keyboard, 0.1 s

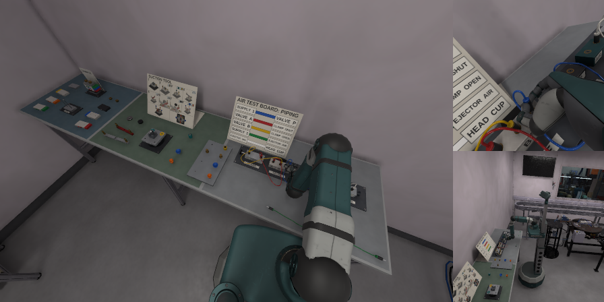R 373 880 521, -31 43 85, 95 23 23, 0, tips 21 36 105, 18 58 108, 6 45 62. Base. Head 18 55. Camera 1799, 0 82 58, 100 0 0

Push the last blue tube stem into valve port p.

> r4
